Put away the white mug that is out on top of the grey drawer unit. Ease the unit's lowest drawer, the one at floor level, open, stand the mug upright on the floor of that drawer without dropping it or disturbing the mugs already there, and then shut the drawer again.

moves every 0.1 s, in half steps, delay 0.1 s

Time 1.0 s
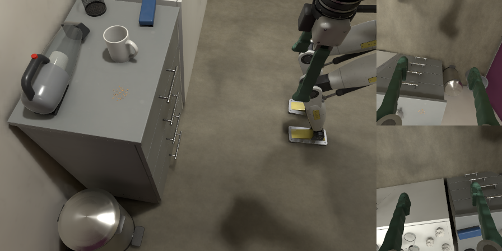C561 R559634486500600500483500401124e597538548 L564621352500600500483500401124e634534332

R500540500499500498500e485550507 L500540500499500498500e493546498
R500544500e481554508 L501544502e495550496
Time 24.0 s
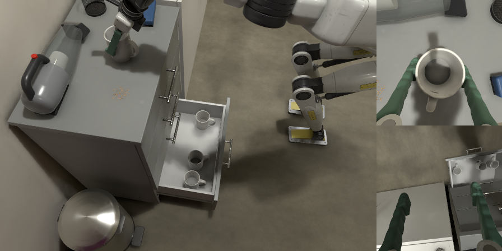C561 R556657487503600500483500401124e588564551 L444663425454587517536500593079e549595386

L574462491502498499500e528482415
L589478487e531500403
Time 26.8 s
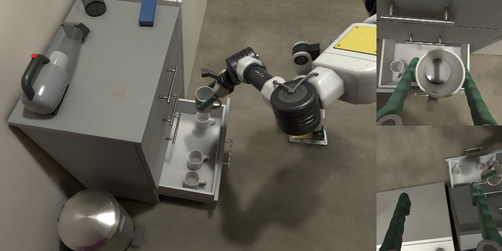C561 R556657487502600500483500401124e588564551 L517746420453587513527501596079e567643345

L501608507e498560527
L501606507500500500500e499560531
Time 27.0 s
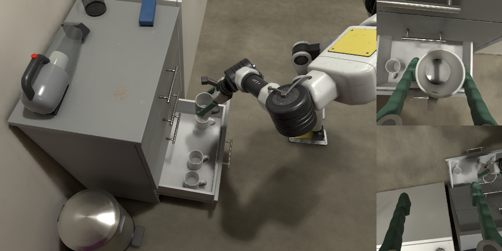C561 R556657487502600500483500401124e588564551 L517758421453587512526500597079e567650348

L501606504e500560536
L501594504500498500500e500552536
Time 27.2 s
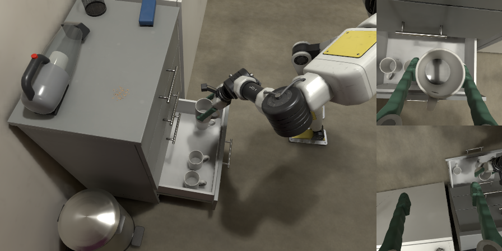C561 R556657487502600500483500401124e588564551 L517770421453587512526501597079e566656351

L501578504e500546533
L499556506e500534526
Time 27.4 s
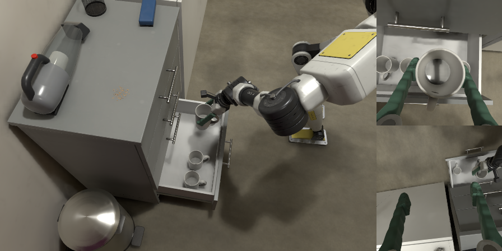C561 R556657487502600500483500401124e588564551 L517780422453587512525501597079e566661355

L499538506e501522517
L500520503
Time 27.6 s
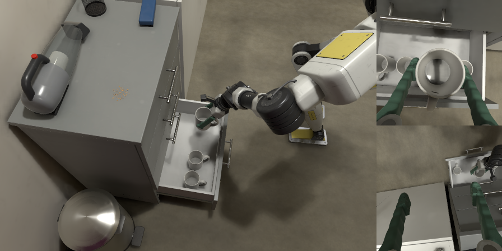C561 R556657487503600500483500401124e588564551 L517785422453587512525500597079e567664357

L500506500
hold
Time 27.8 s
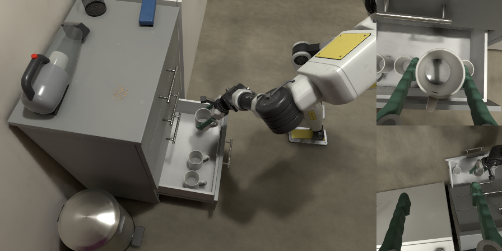C561 R556657487503600500483500401124e588564551 L517787422453587512525500597079e567665358

hold
hold
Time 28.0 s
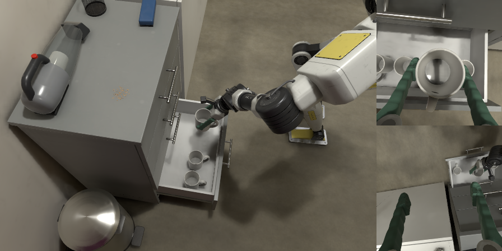C561 R556657487503600500483500401124e588564551 L517787422453587512525500597079e567665358

R500506500 L500506500e509514493
R500522500e489528506 L503520500502500499500e522544480
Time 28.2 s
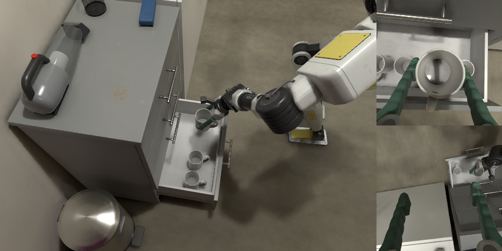C561 R556657487502600500483500401124e588565551 L517788422453587512525500597079e567666357

R498540501499500498500e479552509 L504540499e532572473
R497552500e475566510 L503552500e532584475
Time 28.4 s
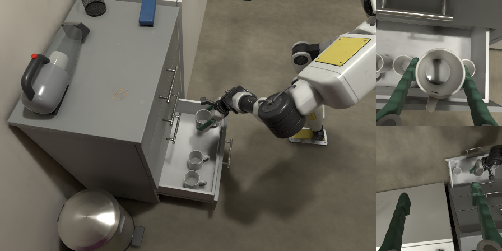C561 R556662487503600499483500401124e586570553 L518792422454588512525500597079e571673355

R497554500e473566508 L499552498e528584481
R500546500e478560507 L498542501e522574483
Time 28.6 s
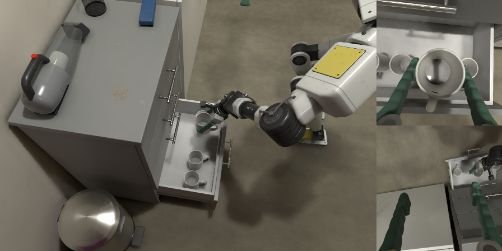C561 R556668487503600499483500401124e583578554 L518798422453588512525500597079e573683353

R503540500e479558506 L498538501e521570484
R503536500e479558506 L498534501e522568483
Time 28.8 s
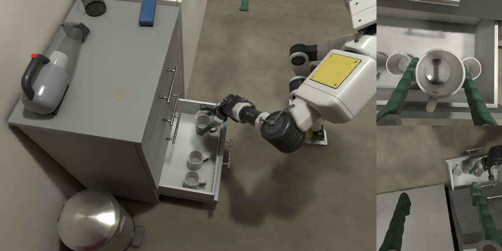C561 R556672487503600499483499401124e581584554 L517803422453588512525500597079e576690351

R503528500e482554503 L500526500e522564480
R502510499501500502500e488536501 L497508500e523546484
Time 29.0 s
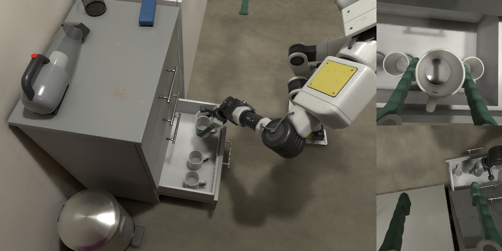C561 R556676487503600499483500401124e579590555 L517806422453588512525500597079e578697349

Re494516499 Le515522493
hold
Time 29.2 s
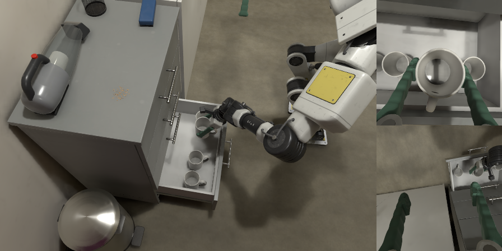C561 R556675487502600499483500401124e578591555 L517806422453587512525500597079e580700348

hold
hold
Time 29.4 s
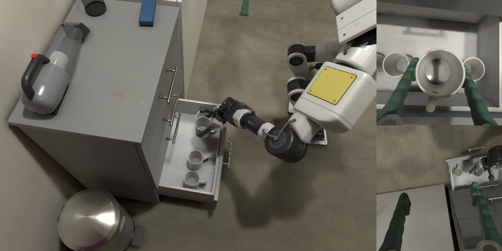C561 R556675487502600499483500401124e578592555 L517806422453587512525500597079e580700348

L496520501500498500500
L491542502498496501500
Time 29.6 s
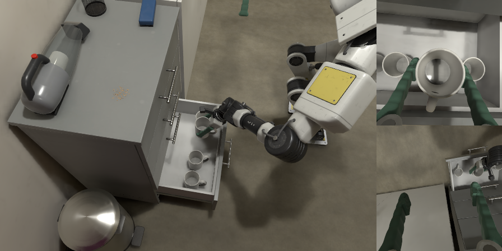C561 R556676487502600499483500401124e578592555 L517807422453587512525500597079e580700349

L487564503498494501500
L484572502500492500500
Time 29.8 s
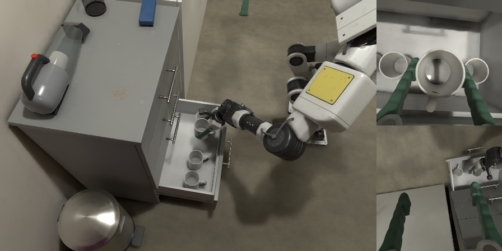C561 R556676487502600500483500401124e578592555 L515814423452587511523500597079e580704353

L486574501500492500500
L488570501
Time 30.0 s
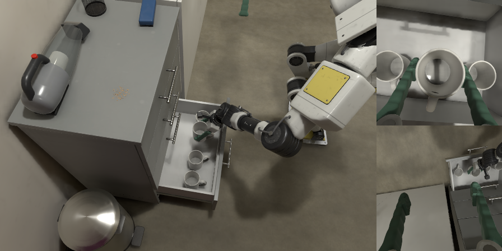C561 R556676487502600500483500401124e578592555 L513822423452587509520500598079e580708358

L493566501500498500500
L497560500
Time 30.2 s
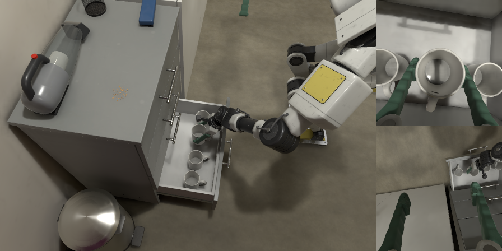C561 R556676487502600500483500401124e578592555 L512829423452587509519500598079e580712363

L502546499
L502532499
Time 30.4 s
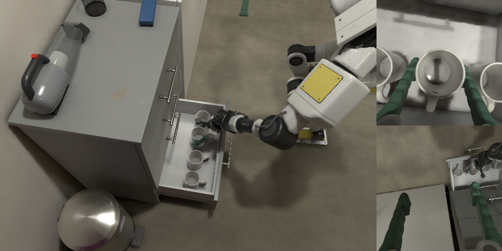C561 R556676487502600500483500401124e578592555 L512835423452587509519500598079e581714367

L502524499
L501520502
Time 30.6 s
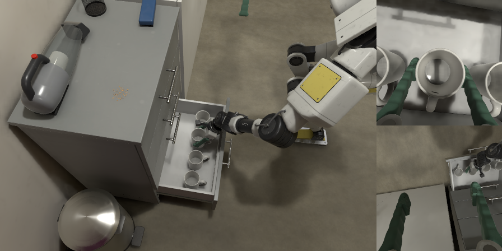C561 R556676487502600500483500401124e578592555 L512838423452587509519500598079e581715369

L500516500
L500514500
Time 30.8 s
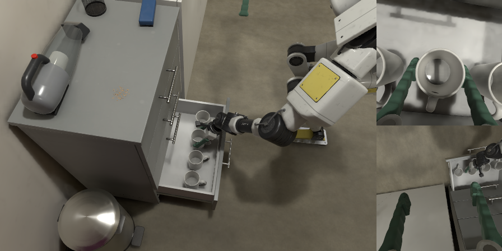C561 R556676487502600500483500401124e578592555 L512840423452587509519500598079e581716371

L503510500500500500500
hold
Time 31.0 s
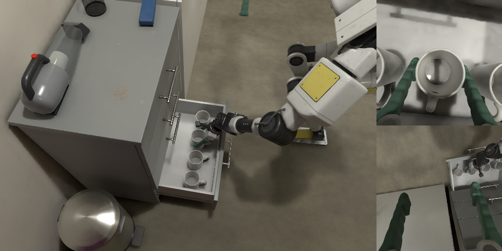C561 R557675487502600499483500401124e578592555 L512840423452587509519500598079e581716371

hold
hold
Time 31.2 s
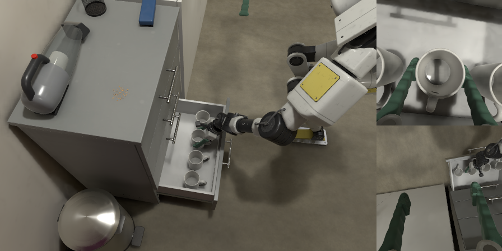C561 R557676487502600500483500401124e578592555 L512840423451587509519500598079e581717371

L503512500500500500523
hold
hold
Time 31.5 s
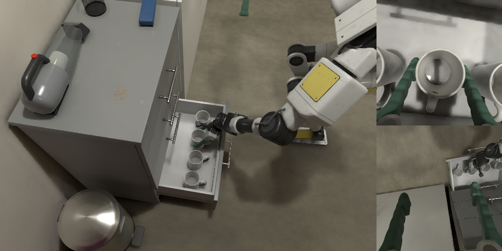C561 R557676487502600500483500401124e578592555 L512841423451587509519500598085e581717371

hold
hold
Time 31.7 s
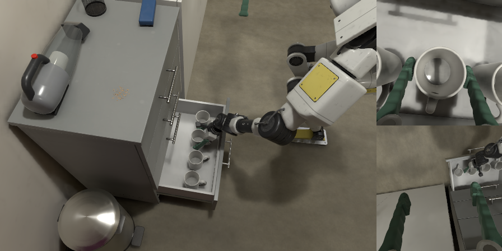C561 R556676487502600500483500401124e578592555 L512841423451587509519500598102e581717372

hold
L502496499
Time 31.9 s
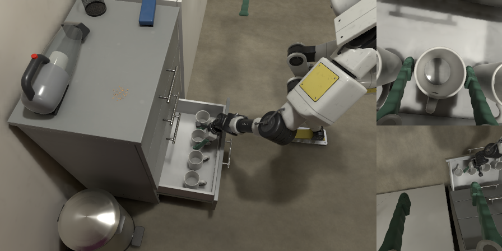C561 R556676487502600500483500401124e578592555 L512841423451587509519500598102e582717372

L504478499
L509454498
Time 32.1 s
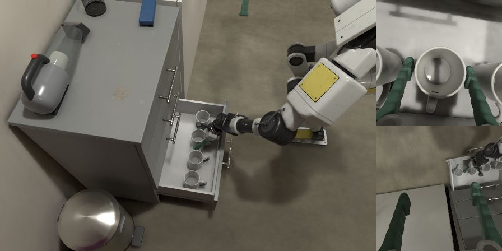C561 R556676487502600500483500401124e578592555 L513839423451587509519500598102e582716370

L515432496
L521420494
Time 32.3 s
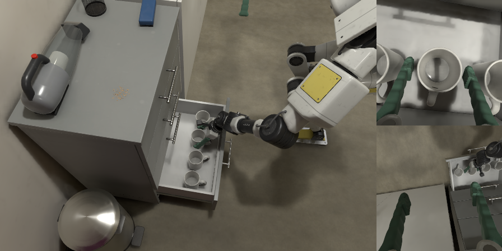C561 R556676487502600500483500401124e578592555 L514832422451587509519500598102e582713364

L530414490500500497500
L541412484500498497500e508452428
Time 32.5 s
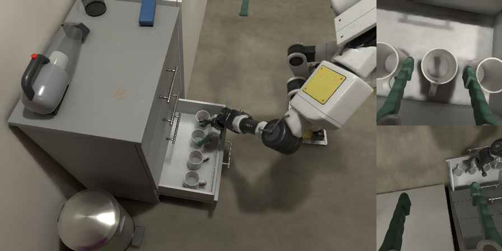C561 R556676487502600499483500401124e578592555 L517823422452587509519500598102e582709357

L553414477500496497500
L565420473500496497500
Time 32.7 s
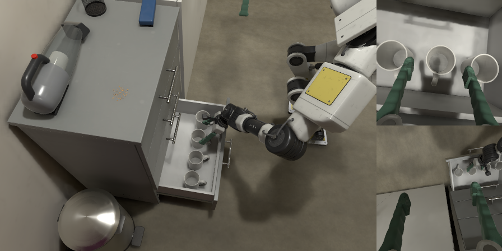C561 R556676487502600499483500401124e578592555 L523814419452587508517500599102e584704349

L577436468499496496500
L588454467499496496460
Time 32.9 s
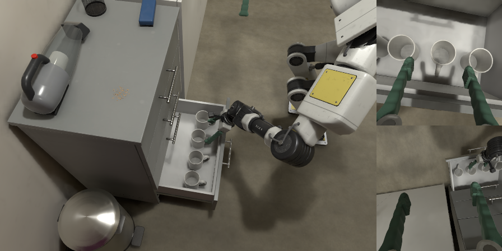C561 R556676487502600499483500401124e578592555 L531806416453588507516500599102e587699342

L598474467499496496460
L604492467500496497460
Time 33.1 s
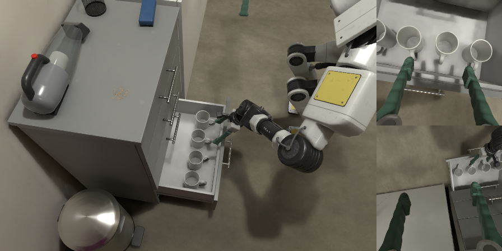C561 R556676487502600499483500401124e578592555 L541803412454589506514500599102e591697336

L605506469500496497500
L601518470500496497460
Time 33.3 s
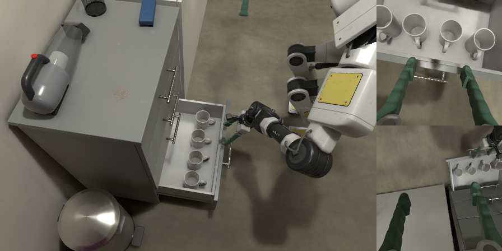C561 R556676487502600499483500401124e578592555 L552803409455589506513500599079e596695333

L580534473501496502460
L560552476501496507460e554536504
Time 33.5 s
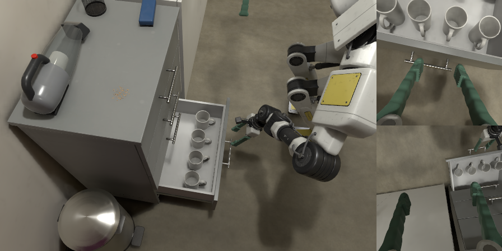C561 R556676487502600499483500401124e578592555 L561806406455589506511499599051e600696331

L546568477499496511464e559554517
L531584478499494516500e551564534
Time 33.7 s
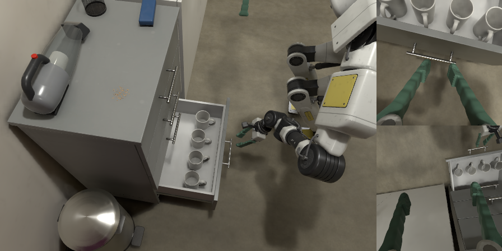C561 R556676487502600499483500401124e578592555 L566813403452588505510500600022e606701332

L521596481501494517500
L515596483501496517500
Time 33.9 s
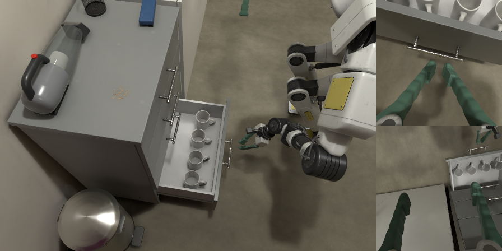C561 R556676487502600499483500401124e578592555 L568823401447585504508500600015e611708337

L513586487501496514500
L511568489501496512500
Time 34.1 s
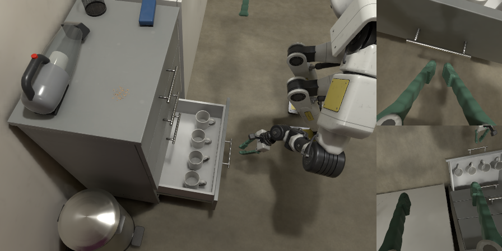C561 R556676487502600500483500401124e578592555 L570833400443582504506500600015e614714342

L508546494501498507500
L503522498
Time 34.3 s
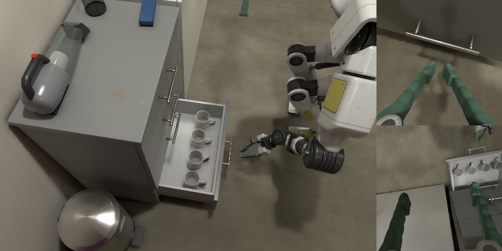C561 R556676487502600500483500401124e578592555 L571838399440580504506500600015e616718346

hold
hold
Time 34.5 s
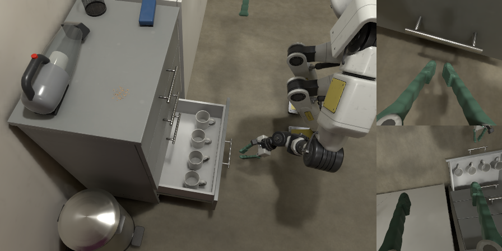C561 R556676487502600500483500401124e578592555 L571839399440580504506500600015e617719347

L481500502
L465500504
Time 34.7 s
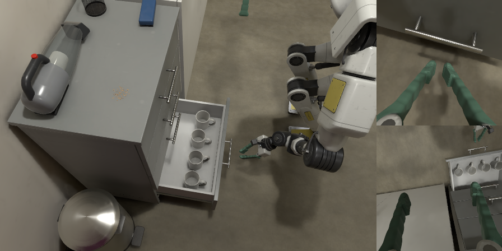C561 R556676487502600500483500401124e578592555 L569839399440580503506500600015e616718347

L456500506
L458500507
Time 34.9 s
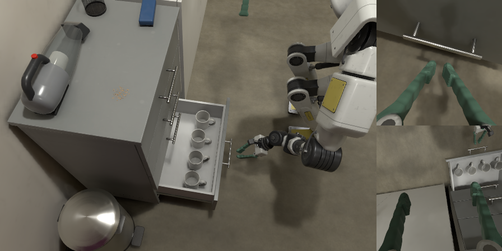C561 R556676487502600500483500401124e578592555 L565839400440580503506500600015e614718347

L455500507
L452500507500500503500
